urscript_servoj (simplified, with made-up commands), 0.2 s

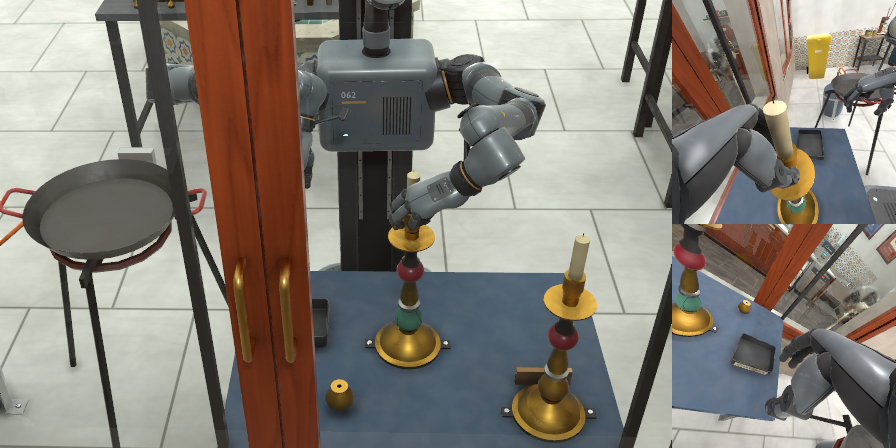R joints 72 89 -41 135 -100 96 -99, 412 -174 249, 0 0 -100, 95 -32 0, 60, tips 17 8 123, 27 85 125, 6 85 124, -13 40 67. L joints 95 40 -52 49 124 -93 -16, 633 55 354, -43 -20 -88, -41 91 0, 40, tips 17 -19 123, 26 -75 124, 6 -75 125, -13 -40 66. Torso joints 521. Base. Camera 1890 -47 1314, -79 -3 -61, -1 100 -3
right: servoj([1.2646, 1.5555, -0.7216, 2.3617, -1.7493, 1.6772, -1.7222])
right: rq_move(95)
right: set_thumb([0.017, 0.008, 0.123])
right: set_index([0.027, 0.085, 0.125])
right: set_middle([0.006, 0.085, 0.124])
right: set_ring([-0.013, 0.040, 0.067])
left: servoj([1.6593, 0.6956, -0.9090, 0.8626, 2.1649, -1.6268, -0.2736])
left: rq_move(149)
left: set_thumb([0.017, -0.019, 0.123])
left: set_index([0.026, -0.075, 0.124])
left: set_middle([0.006, -0.075, 0.125])
left: set_ring([-0.013, -0.040, 0.066])
set_torso([0.521])
set_base([0.000, 0.000, 0.0000])

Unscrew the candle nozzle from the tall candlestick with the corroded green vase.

right: servoj([1.2655, 1.5548, -0.7215, 2.3620, -1.7491, 1.6783, -1.7214])
right: rq_move(94)
left: servoj([1.6392, 0.7380, -0.9137, 0.9403, 2.1646, -1.5792, -0.2168])
left: rq_move(187)
left: set_thumb([0.017, -0.027, 0.123])
left: set_index([0.025, -0.066, 0.124])
left: set_middle([0.006, -0.066, 0.125])
left: set_ring([-0.013, -0.040, 0.067])
set_base([0.000, 0.000, -0.0002])
